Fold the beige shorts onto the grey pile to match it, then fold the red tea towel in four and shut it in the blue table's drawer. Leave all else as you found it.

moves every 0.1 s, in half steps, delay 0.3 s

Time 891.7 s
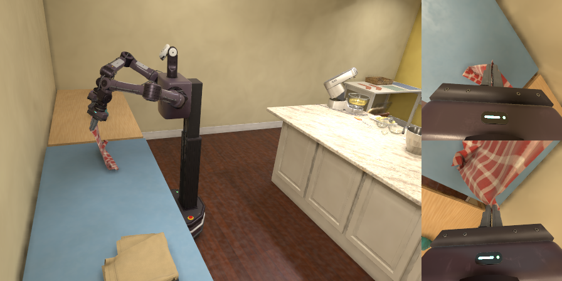C525 R308686725462591485465471411002e352610806 L336686651462591486415471543002e431618636

R470426489494498516500 L475426490494498516500
R469426491494500518500 L475426490494498516500e501478512
R471428491492500518500e515480494 L475426490492498517500
R471426491492498517500e515480494 L473424490492498518500
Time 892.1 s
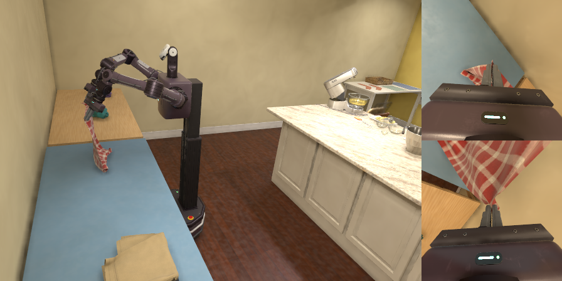C525 R301670722451585480470462412002e355605807 L330670649450585480419462544002e433614636

R471426491494498516500 L473426490492500518500
R470426489494498518500 L475426490492500517500
R470426489494500518500 L474426488494498516500
R471426491494500516500 L475426490494498518500
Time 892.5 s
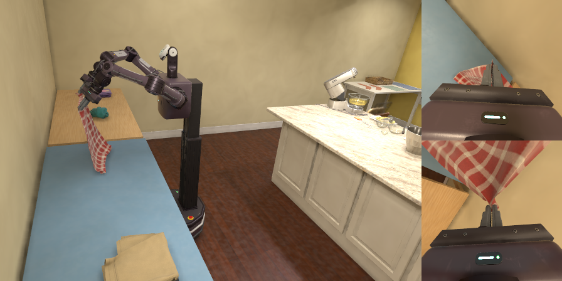C525 R294653719440576476476454414002e358601807 L324653646440576476424454546002e434610639

R473426490492498518500 L475426490492498518500
R478440493494498516500 L480438493493498514500
R485458498496500509500 L489458497496500509500
R492476500497500505500 L494476500498500507500
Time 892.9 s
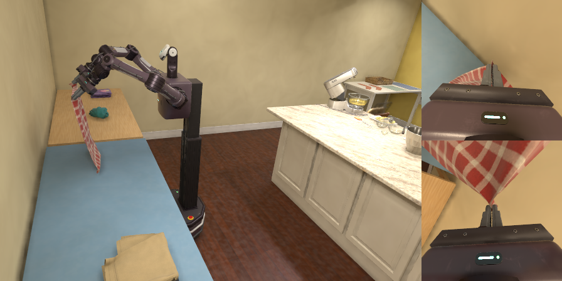C525 R287637716431567472483447417002e361598805 L317637643431567472430447547002e434606641

L500490498e497494505
hold
hold
hold
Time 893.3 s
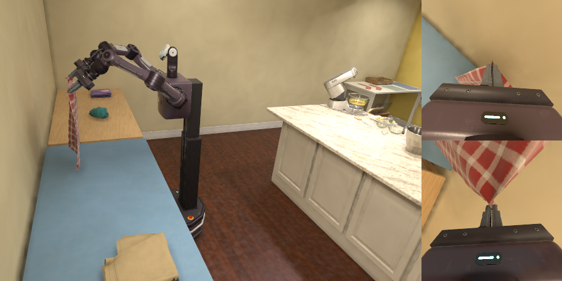C525 R284629715427562469487444418002e362596805 L314629642427561470433444548002e434605642

hold
hold
hold
hold
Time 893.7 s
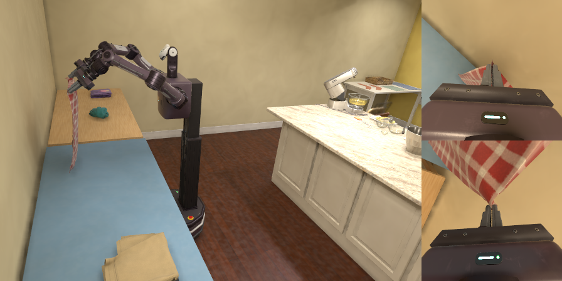C525 R284629715427561469487444418002e362596805 L314629642427561470433444548002e434604643

hold
hold
hold
hold
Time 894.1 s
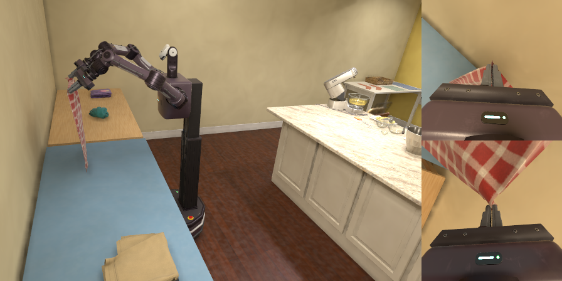C525 R284630715427561469487444418002e362596805 L314629642427561470433444548002e434604643

hold
hold
hold
hold
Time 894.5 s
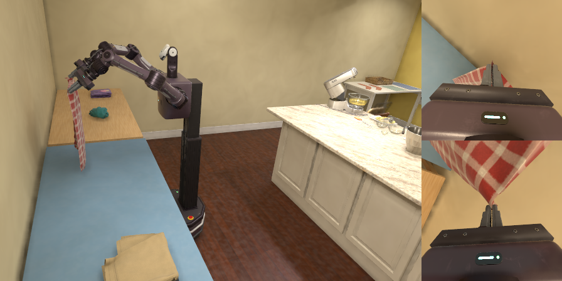C525 R284630715427561469487444418002e362596805 L314629642427561470433444548002e434604643

hold
hold
hold
hold
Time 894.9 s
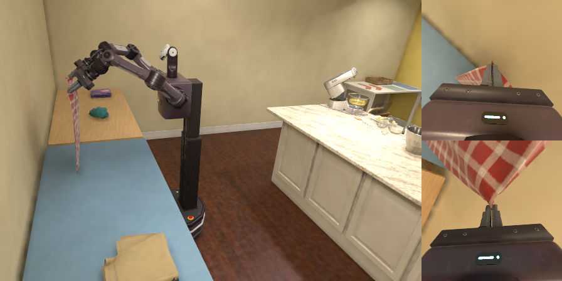C525 R284630715427561469487444418002e362596805 L314629642427561470433444548002e434604643

hold
hold
hold
hold
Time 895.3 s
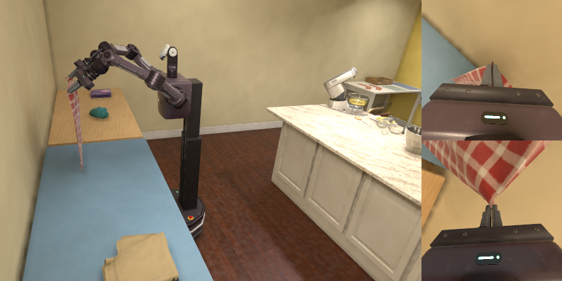C525 R284630715427561469487444418002e362596805 L314629642427561470433444548002e434604643

hold
hold
hold
hold
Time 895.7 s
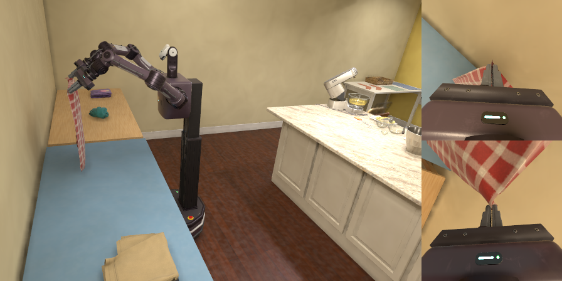C525 R284630715427561469487444418002e362596805 L314629642427561470433444548002e434604643

hold
hold
hold
hold
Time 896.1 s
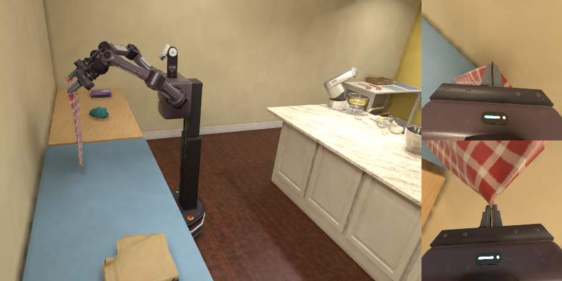C525 R284630715427561469487444418002e362596805 L314629642427561470433444548002e434604643

hold
hold
hold
hold
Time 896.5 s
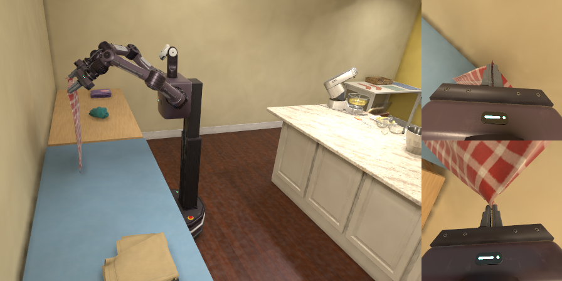C525 R284630715427561469487444418002e362596805 L314629642427561470433444548002e434604643

hold
hold
hold
R508514506 L509514504
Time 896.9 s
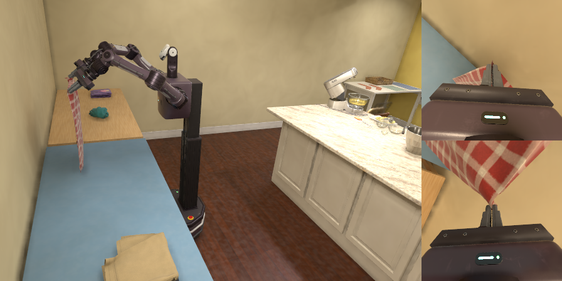C525 R284630715427561469487444418002e362596805 L314629642427561470433444548002e434604643

R515532509e496504507 L517532508
R522548513 L523548509
R529556515 L530556511
R538552519503500497500 L539552517501500496500
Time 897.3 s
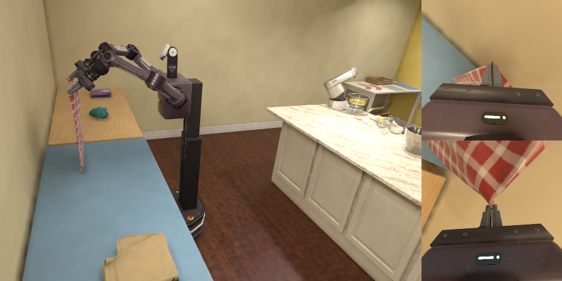C525 R285632715427561469487444418002e362597806 L315632643427561470433444548002e435604642

R550544525504500491500 L550542520504500491500
R559532529505500488500 L560530524505500488500
R566524531507502486500 L566522527504500484500
R567520530506502484500e509492512 L569520528504500484500e518494499
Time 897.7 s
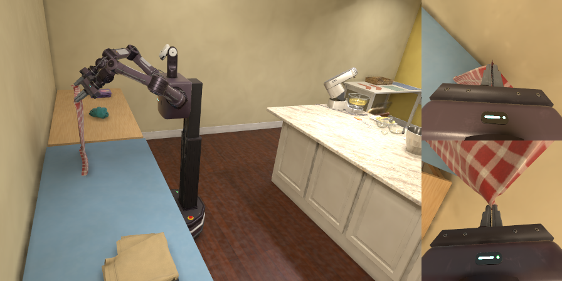C525 R292643718428563470487445417002e360598811 L322643645428563470432445548002e439609637

R566518531508500483500e517482512 L567518529506500484500e523484502
R566518531508500483500e524478513 L569516528506498482500e527476508
R568516532508500483500e528476512 L569514528506498482500e530470513
R570514532508500483500e528476512 L569512528506500482500e533468515
